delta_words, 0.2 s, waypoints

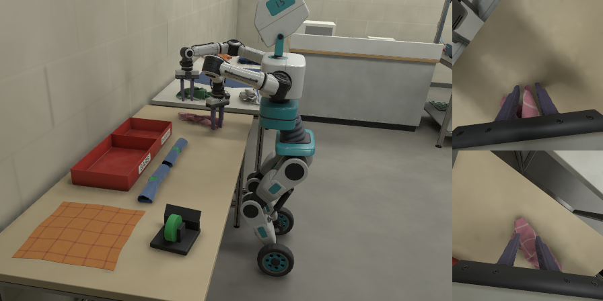R -191 665 2130, 2 100 -8, 96 0 29, 40. L -14 753 1943, 0 100 0, -73 0 -68, 40. Base. Camera 770, 2 42 91, 100 -5 0

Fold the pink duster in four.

R right 14 up 4 away 3 tipaway 2 cw 7 L down 4 B500500500
